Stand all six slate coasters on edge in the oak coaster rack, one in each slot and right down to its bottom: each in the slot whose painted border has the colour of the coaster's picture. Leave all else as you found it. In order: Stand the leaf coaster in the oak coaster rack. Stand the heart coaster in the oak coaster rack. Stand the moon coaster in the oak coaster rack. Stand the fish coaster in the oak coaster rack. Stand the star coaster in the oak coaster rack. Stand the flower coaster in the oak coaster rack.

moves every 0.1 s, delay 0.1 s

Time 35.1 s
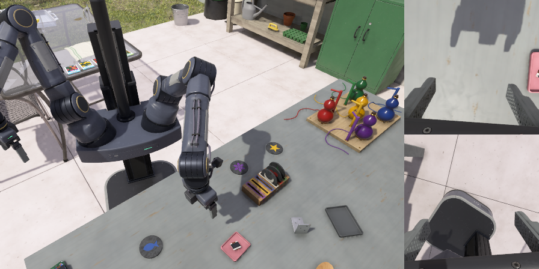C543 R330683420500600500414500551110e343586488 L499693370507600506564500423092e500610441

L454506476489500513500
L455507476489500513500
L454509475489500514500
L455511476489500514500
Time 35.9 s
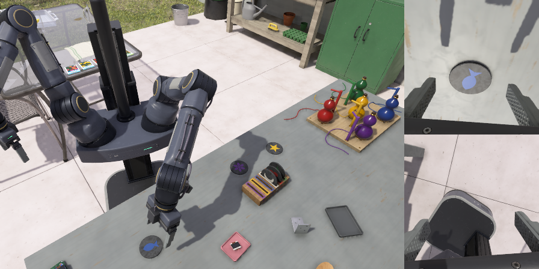C543 R330683420500600500414500551110e343586488 L466703351473594478564500423092e501619435

L497505498497500503500
hold
hold
hold
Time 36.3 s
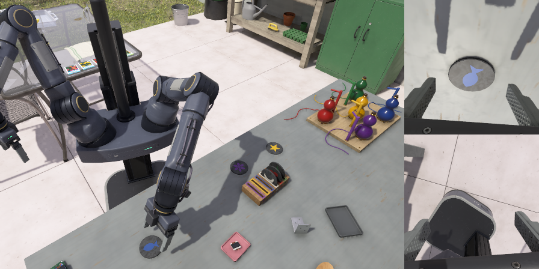C543 R330683420500600500414500551110e343586488 L465704350471593476564500423092e502620435

L496507497496500505500
L491515493492501509500
L491517493491501511500
L492514494491500510500
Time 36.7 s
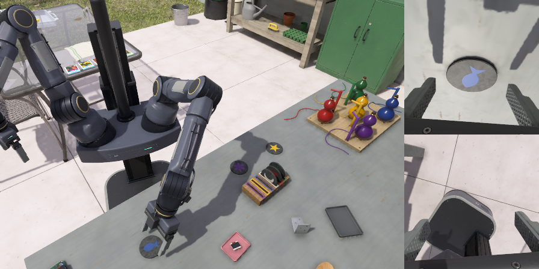C543 R330683420500600500414500551110e343586488 L462709348461587468563500423092e507626434

L496509497494500507500
L498505499497500503473
L499502500
hold
